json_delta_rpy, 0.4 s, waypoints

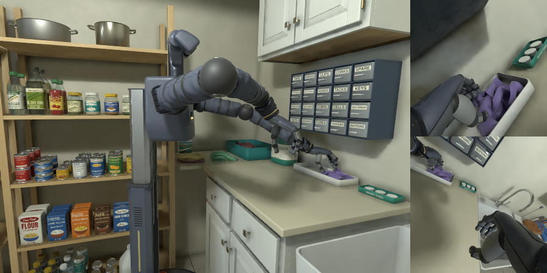R 502 -196 1122, 0 0 -100, 100 1 0, 39, tips 15 20 124, 21 74 125, 4 74 125, -13 74 122, -28 76 109. L 822 171 965, 40 0 -92, -92 1 -40, 42, tips 15 -18 124, 21 -75 126, 4 -75 126, -13 -76 122, -27 -78 110. Base. Camera 288 -1078 1286, -9 99 -13, 100 10 1

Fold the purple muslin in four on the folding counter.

{"right": {"position": {"x": -0.3, "y": 0.2, "z": 0.3}, "thumb": {"thumb_x": 0.1, "thumb_y": -0.2, "thumb_z": 0.0}, "index": {"index_x": 0.0, "index_y": 0.1, "index_z": 0.0}, "middle": {"middle_x": 0.0, "middle_y": 0.1, "middle_z": 0.0}, "ring": {"ring_x": 0.0, "ring_y": 0.1, "ring_z": 0.0}, "little": {"little_x": 0.0, "little_y": -0.1, "little_z": -0.1}}, "left": {"position": {"x": 5.1, "y": 0.0, "z": -25.2}, "rotation": {"roll": 0.0, "pitch": 1.9, "yaw": 0.0}, "thumb": {"thumb_x": 0.1, "thumb_y": 0.2, "thumb_z": 0.0}, "middle": {"middle_x": 0.0, "middle_y": -0.1, "middle_z": 0.0}, "ring": {"ring_x": 0.0, "ring_y": -0.1, "ring_z": 0.0}, "little": {"little_x": 0.0, "little_y": -0.2, "little_z": 0.0}}}
